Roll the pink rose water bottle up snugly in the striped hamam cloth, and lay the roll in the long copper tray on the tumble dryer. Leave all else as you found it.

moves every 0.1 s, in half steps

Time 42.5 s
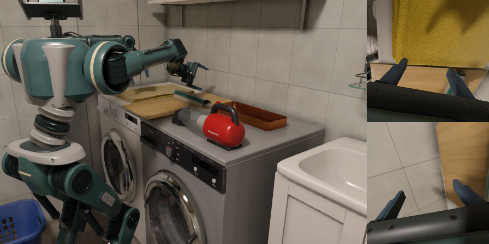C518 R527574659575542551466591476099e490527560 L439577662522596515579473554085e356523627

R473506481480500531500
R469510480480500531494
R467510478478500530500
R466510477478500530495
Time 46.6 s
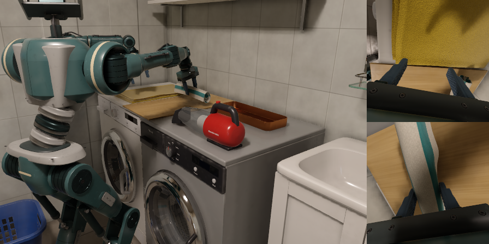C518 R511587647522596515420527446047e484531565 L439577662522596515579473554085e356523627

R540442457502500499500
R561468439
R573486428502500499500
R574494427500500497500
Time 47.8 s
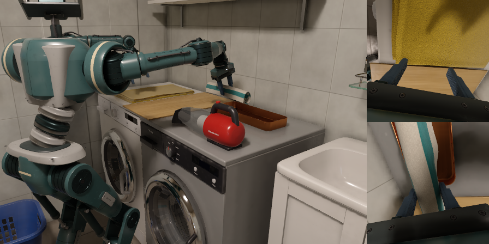C518 R554579602526595517421531447047e514525522 L439577661522596515579473554085e356523627

R574496424503502497500
R574498427
R574500427500500497500
R566512439500500497500
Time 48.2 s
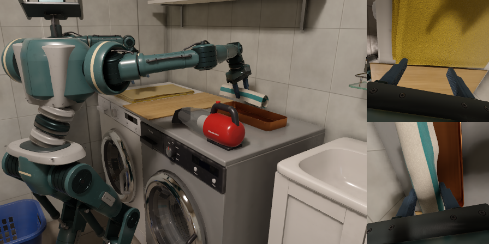C518 R570579586528594518422533447047e517527511 L439577662522596515579473554085e356523627

R551528458
R534536478502500499500
R517534493
R507524499
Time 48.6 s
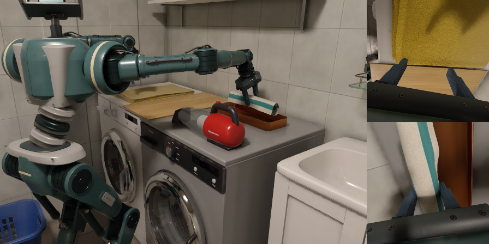C518 R578585579529594518422534448047e517530509 L439577662522596516579473554085e356523628

hold
hold
hold
R500498500
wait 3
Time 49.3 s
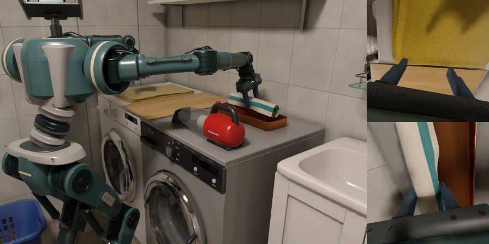C518 R578588579529594518422534448047e517531510 L439577662522596516579473554085e356523628

R501514502
R503530503
R501540502e501508510
R497536500
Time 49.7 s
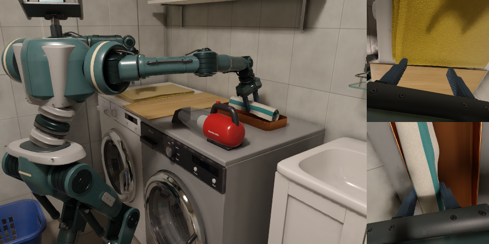C518 R579594580528594518422534447047e517533511 L440577662522596516579473554085e356523628

R489524494
R481516487
R480512483
R481508485
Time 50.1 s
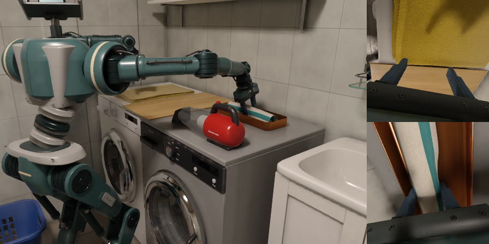C518 R576598578529594518422534447047e518534507 L439577661522596516579473554085e356523627

R488502492
hold
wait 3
R500502500
R500506500
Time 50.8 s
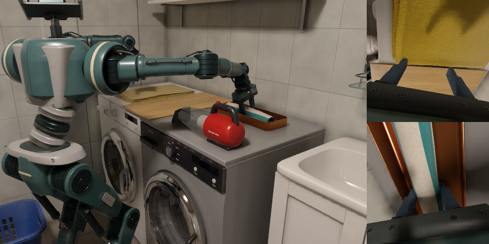C518 R574599577529594519422534448047e518534505 L439577661522596516579473554085e356523627

R500498500500500500505
hold
hold
hold
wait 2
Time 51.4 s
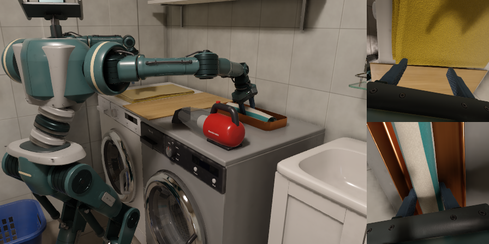C518 R574599577529594519422534448047e518534505 L439577662522596516579473554085e356523627

R500498500500500500510
R501498502500500500514
R503498503
R504500502
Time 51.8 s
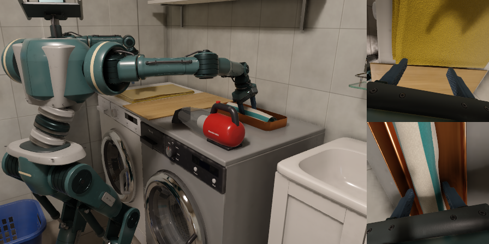C518 R575599577529594519422534448061e518534506 L439577662522596516579473554085e356523627

hold
R500498500
R495482497
R489466494
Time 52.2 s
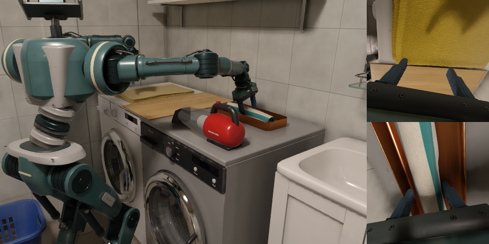C518 R574596577529594519422534447061e518533505 L439577662522596516579473554085e356523627

R485454489
R484450488500500500505
R480444486
R475438484500500500511
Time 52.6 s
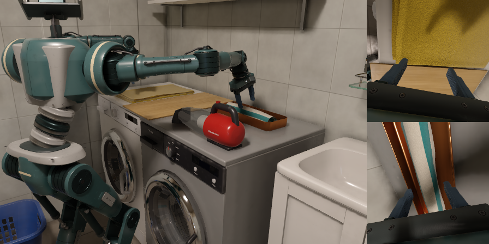C518 R570585574529594519422534448071e518530499 L439577662522596515579473554085e356523627

R472432480
R466428477498500501507
R465428475
R470434478500500500503
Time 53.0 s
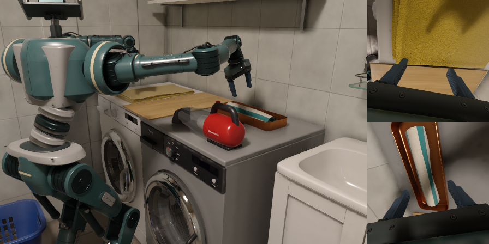C518 R563569569529594519422534448085e517528492 L439577661522596515579473554085e356523627

R477450483
R484466490
R493484495
hold
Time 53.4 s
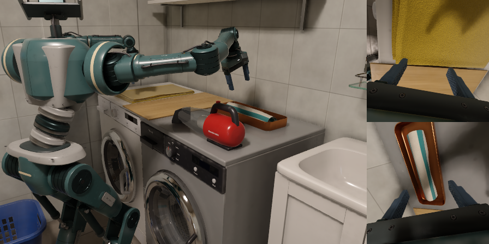C518 R560563567529594519422534448085e516527489 L439577662522596515579473554085e356523627

hold
hold
hold
hold
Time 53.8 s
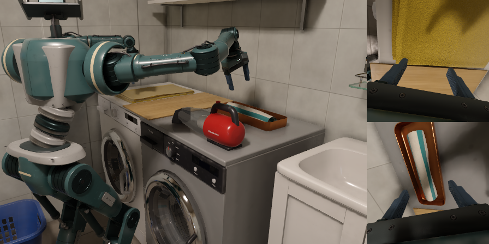C518 R560563567529594519422534448085e516527489 L439577661522596516579473554085e356523627

hold
hold
hold
hold
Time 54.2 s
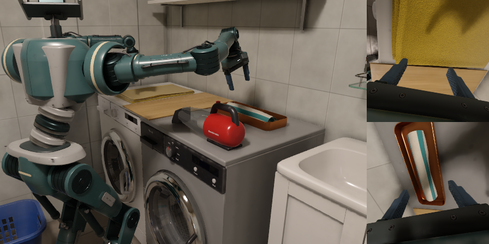C518 R560563567529594519422534448085e516527489 L439577661522596516579473554085e356523627

done
